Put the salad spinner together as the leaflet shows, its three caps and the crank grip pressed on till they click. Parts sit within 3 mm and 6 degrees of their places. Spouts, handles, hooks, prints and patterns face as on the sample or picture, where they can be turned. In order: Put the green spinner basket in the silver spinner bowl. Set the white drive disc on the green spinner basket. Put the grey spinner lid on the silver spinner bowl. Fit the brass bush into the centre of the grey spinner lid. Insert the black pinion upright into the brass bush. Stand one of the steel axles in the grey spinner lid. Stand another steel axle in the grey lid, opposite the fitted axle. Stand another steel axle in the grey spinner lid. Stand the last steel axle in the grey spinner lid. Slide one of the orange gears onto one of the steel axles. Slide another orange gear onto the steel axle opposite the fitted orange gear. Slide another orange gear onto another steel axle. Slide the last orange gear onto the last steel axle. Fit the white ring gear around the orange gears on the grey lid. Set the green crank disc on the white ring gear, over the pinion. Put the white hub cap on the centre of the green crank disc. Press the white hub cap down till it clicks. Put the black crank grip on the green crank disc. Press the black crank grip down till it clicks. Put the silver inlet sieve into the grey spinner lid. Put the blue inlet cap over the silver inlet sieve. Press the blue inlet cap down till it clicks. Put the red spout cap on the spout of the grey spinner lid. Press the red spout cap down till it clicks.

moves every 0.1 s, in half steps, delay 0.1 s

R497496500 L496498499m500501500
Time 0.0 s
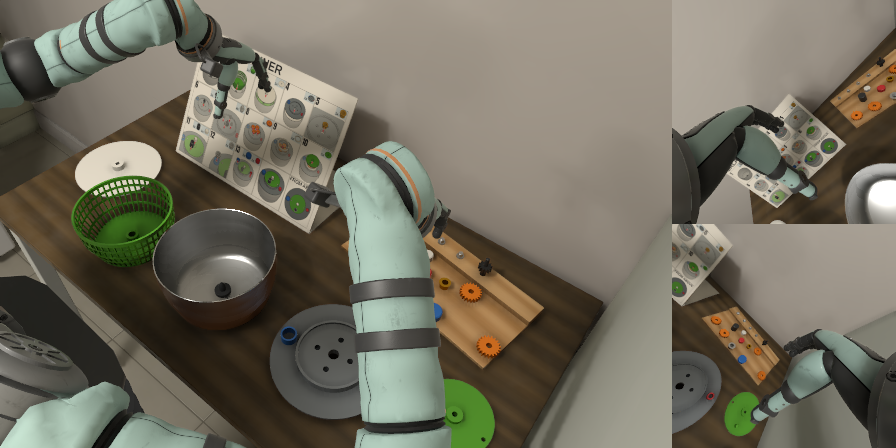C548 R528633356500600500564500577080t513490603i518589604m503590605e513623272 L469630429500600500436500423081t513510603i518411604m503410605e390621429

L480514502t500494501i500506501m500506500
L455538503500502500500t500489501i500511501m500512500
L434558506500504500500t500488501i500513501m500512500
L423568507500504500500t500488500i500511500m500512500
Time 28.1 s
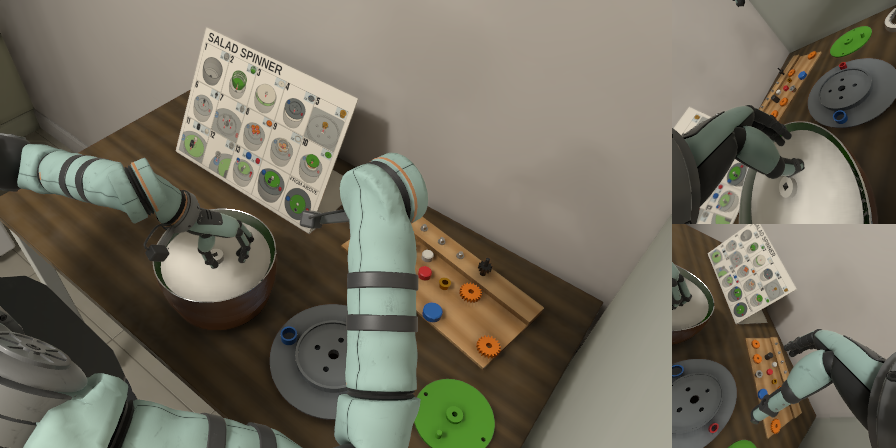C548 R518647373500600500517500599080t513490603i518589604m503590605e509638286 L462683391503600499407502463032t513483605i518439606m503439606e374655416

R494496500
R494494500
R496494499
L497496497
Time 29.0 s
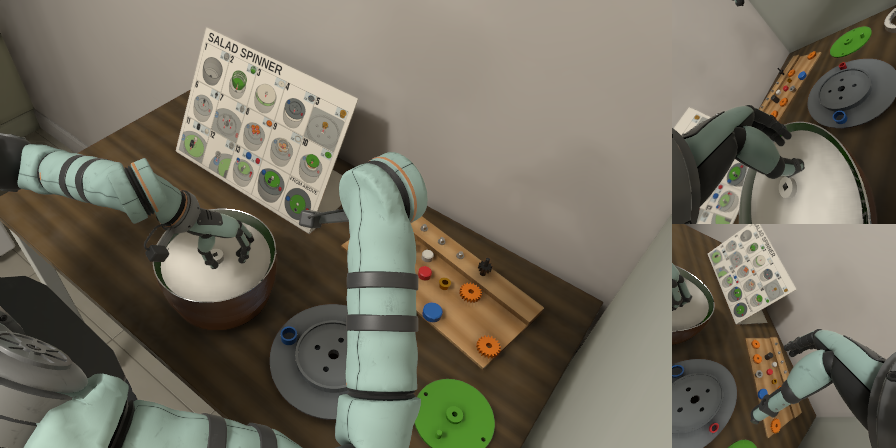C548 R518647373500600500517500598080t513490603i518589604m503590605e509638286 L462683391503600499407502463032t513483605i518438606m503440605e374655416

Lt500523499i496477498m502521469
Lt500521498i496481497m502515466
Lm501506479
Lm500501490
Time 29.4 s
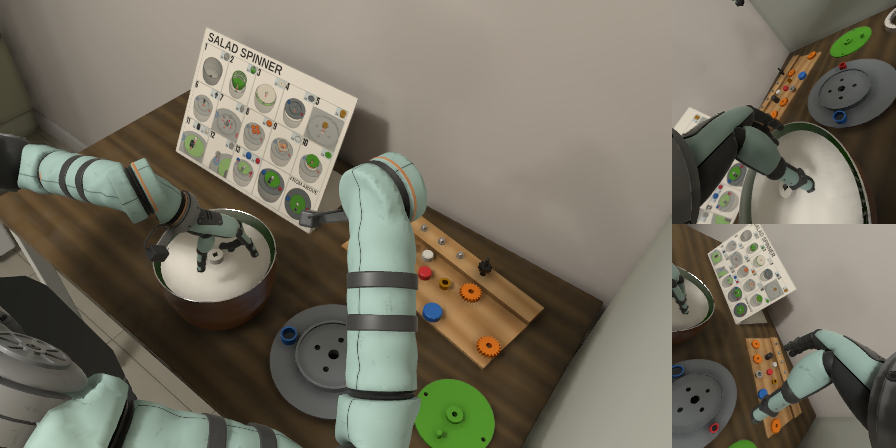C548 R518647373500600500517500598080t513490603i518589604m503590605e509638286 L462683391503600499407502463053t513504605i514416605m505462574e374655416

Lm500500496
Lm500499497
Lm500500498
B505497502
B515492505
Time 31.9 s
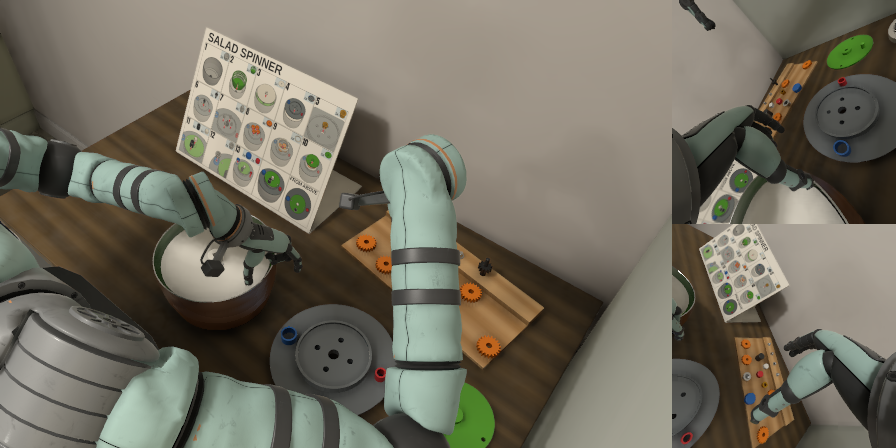C548 R528647381500600500515500599080t513490603i518589604m503590605e522638294 L482685386500600498406500466047t513502604i513420605m505464562e396655411

L546564434500512503500t500497500i500501500m501500500e553490453
L541572440500512503500t500499500m500500501e554474467
L531568458499510502500m500500501e550466482
L517556477499508502500e538470490
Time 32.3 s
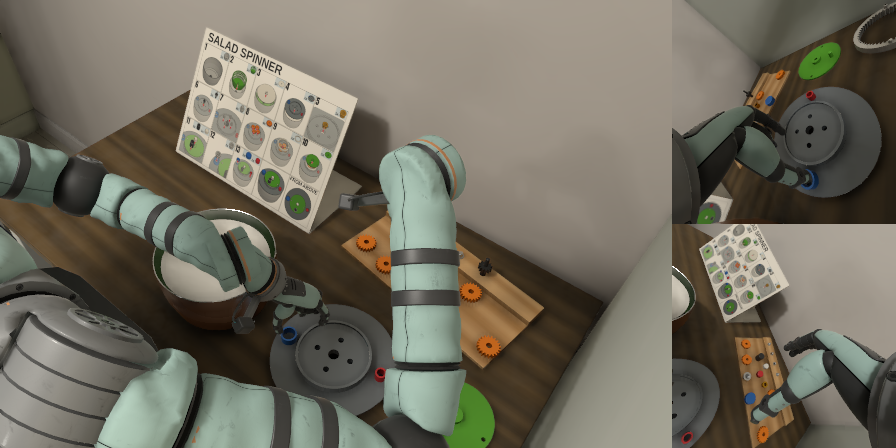C548 R528647380500600500515500599080t513490603i518589604m503590605e522638294 L493698370496600499403496475040t513497605i513425606m506464562e409652401

L505530491e520482496
L498506499e507494498
Le500498500
hold
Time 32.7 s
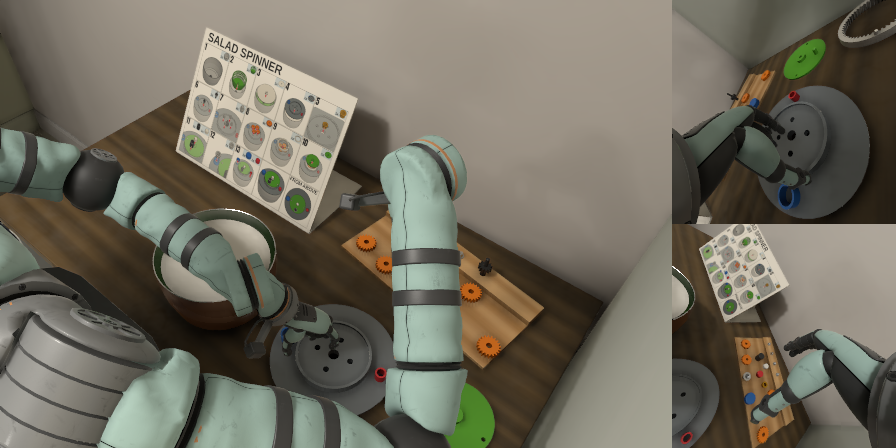C548 R528647380500600500515500599080t513490603i518589604m503590605e522638294 L497708365495600499402495480042t513498605i513423605m505464563e414648400

L497498500
hold
hold
hold
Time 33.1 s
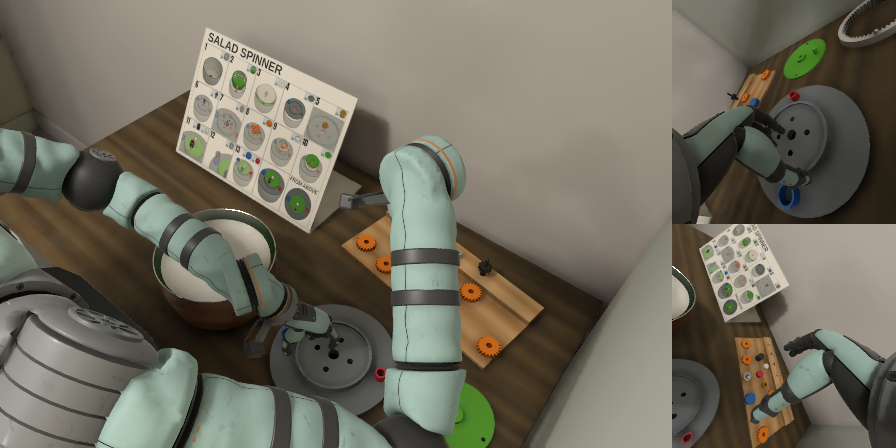C548 R528647380500600500515500599080t513490603i518589604m503590605e522638294 L497708365495600499402495480042t513498605i513423605m505464563e414648400

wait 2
L502518501e510494495
L504538501e516490487
L503538503e512496484
L500528500e506502484
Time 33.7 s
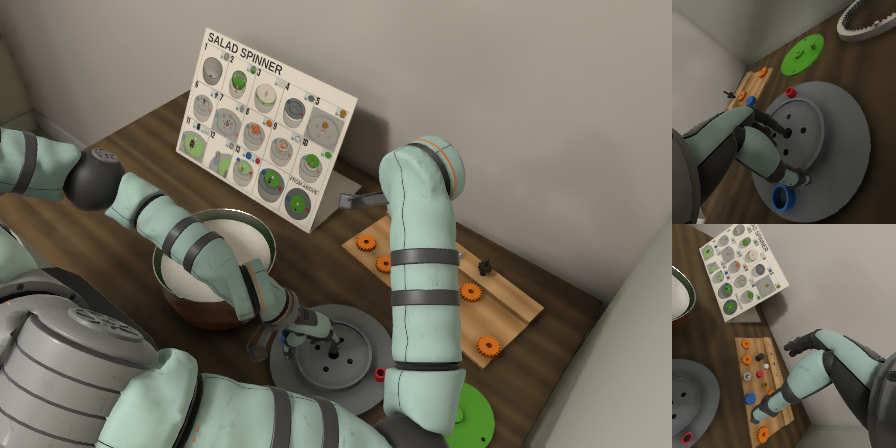C548 R528647380500600500515500599080t513490603i518589604m503590605e522638294 L498713366495600499402495479042t513498605i513423605m505464563e416647398

L497516500
hold
hold
Lt500498500i500504500
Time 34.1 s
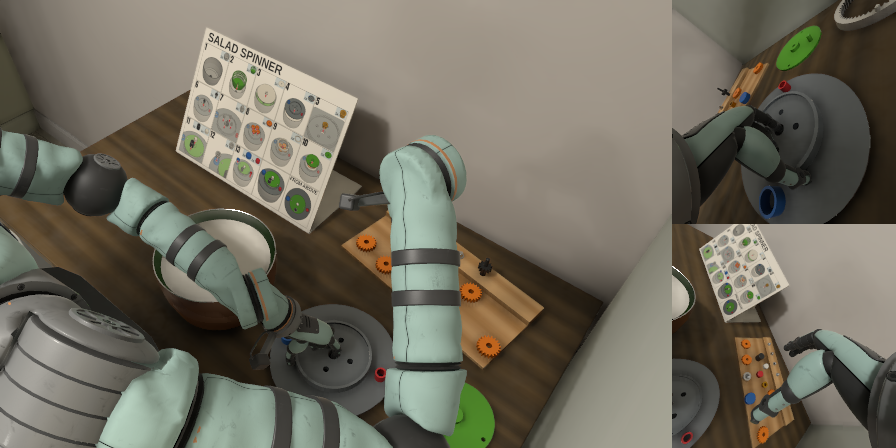C548 R528647380500600500515500599080t513490603i518589604m503590605e522638294 L498718366495600499402495479042t513498605i513423605m505464563e416648396

Lt500496500i500506500
Lt500496500i500506500
Lt500496500i500506500
Lt500497500i500506500
Lt500499500i500503500
Lt500494500i500507500m500500498
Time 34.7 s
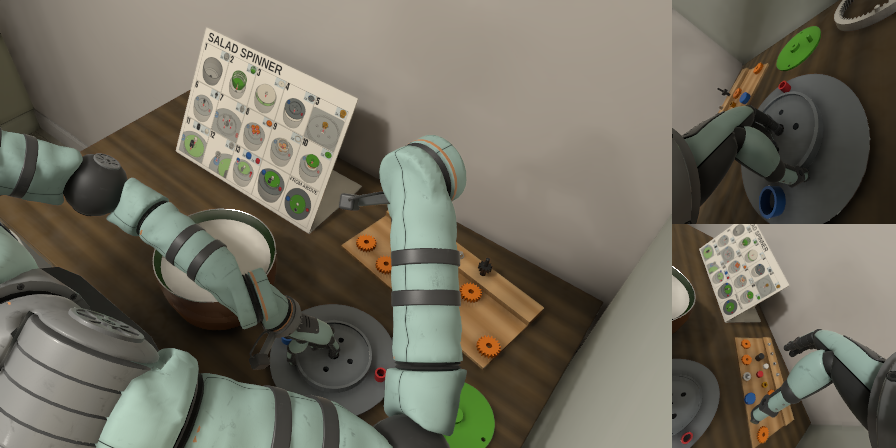C548 R528647380500600500515500599080t513490603i518589604m503590605e522638294 L498717366495600499402495480035t513494605i513430605m505464563e416648396

Lt501488500i501512499m500500497
Lt501486500i501514499
Lt501485499i501515498m500500497
Lm500500497
hold
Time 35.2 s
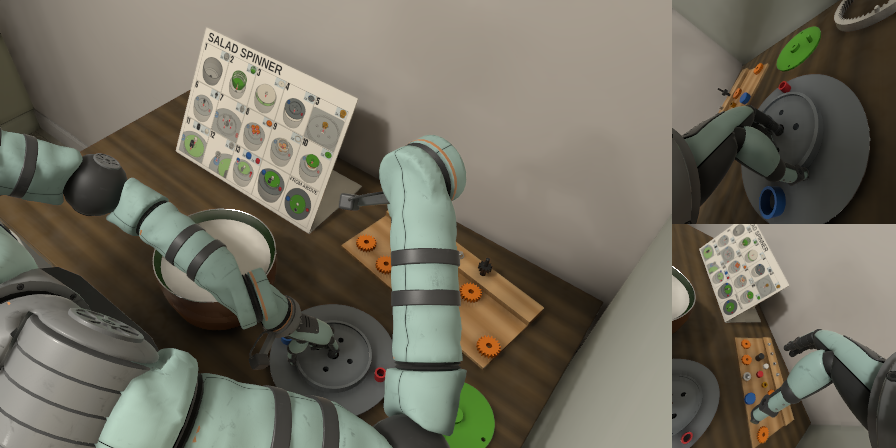C548 R528647380500600500515500599080t513490603i518589604m503590605e522638294 L498717366495600499402495480033t513493605i513432605m505463559e416648397

Lm500500497
L497492500
L497470500500502500500e505486515
L497442500m500500498e511464533
L492418503500504500500e511454546
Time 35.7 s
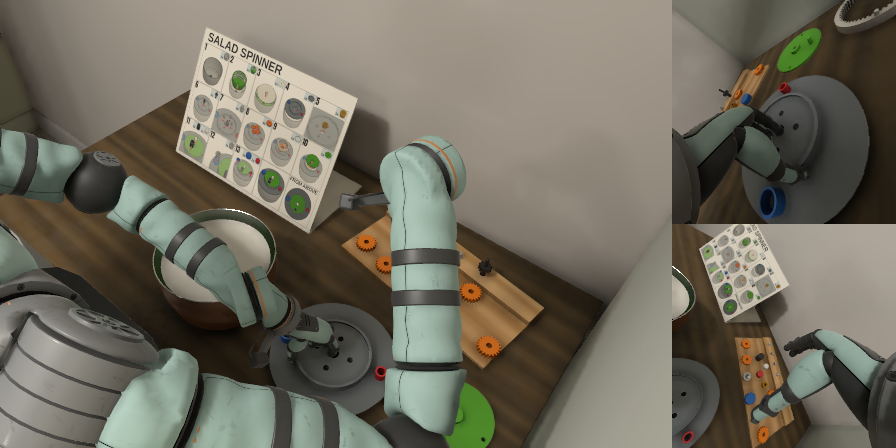C548 R528647380500600500515500599080t513490603i518589604m503590605e522638294 L498715366495600499402495480032t513493605i513432605m505463556e416646398

L488400505500506500500e504452551
L482392508500508500500m500499498e498454551
L474396515500508500500e491454553
L457412529500508500500e476458561
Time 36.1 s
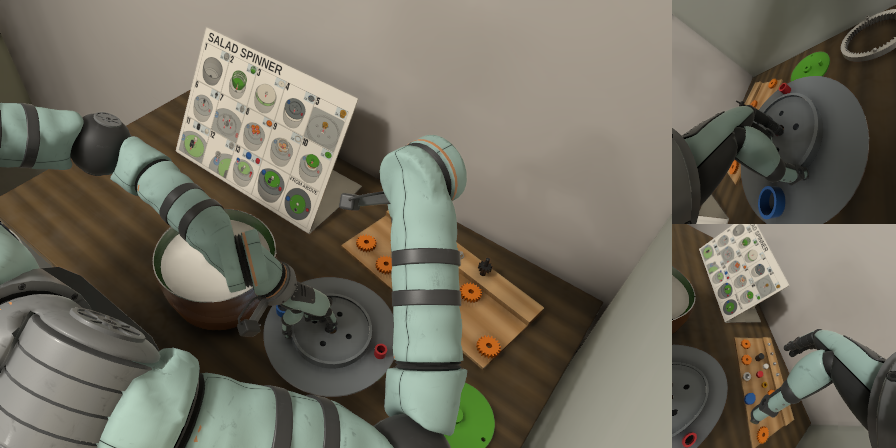C548 R528647380500600500515500599080t513490603i518589604m503590605e522638294 L496695367495600499401495484032t513492605i513432605m505463554e417636409

L437432543500510500500e454470569
L420456553500510500500e433492569
L414474558500508500500
L412488559500508500500
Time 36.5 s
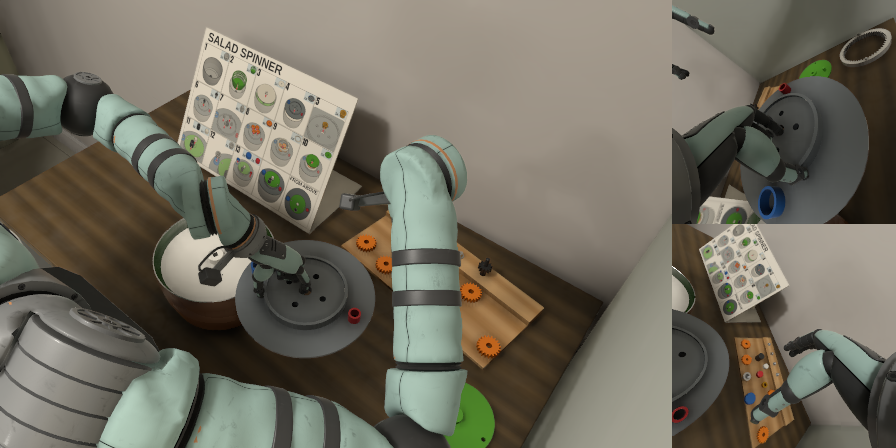C548 R528647380500600500515500599080t513490603i518589604m503590605e522638294 L486681374496600500401496490033t513492605i513432605m505462553e407631424

L412494559500508500500
L411498561499506502500
L411498561500506503500
L411498558502508501500
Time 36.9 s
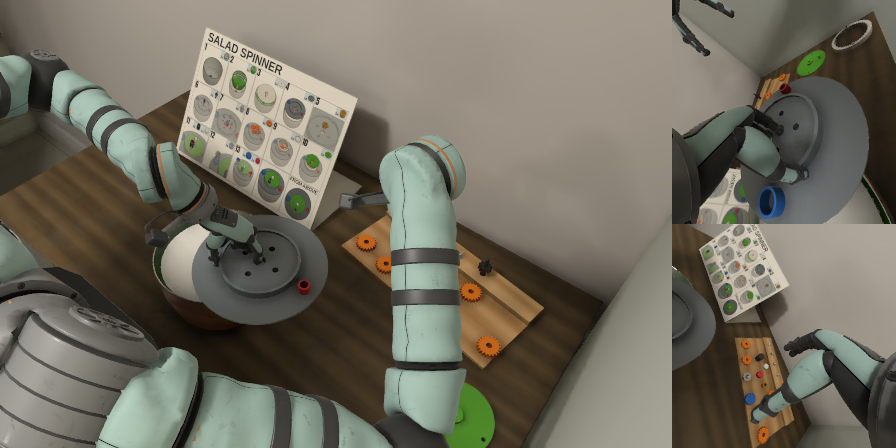C548 R528647381500600500515500599080t513490603i518589604m503590605e522638293 L467679387496600500400496496033t513492605i513432605m505462553e386629436

L415500556500508500500
L433512545500506500500
L454522529500504500500
L477516515
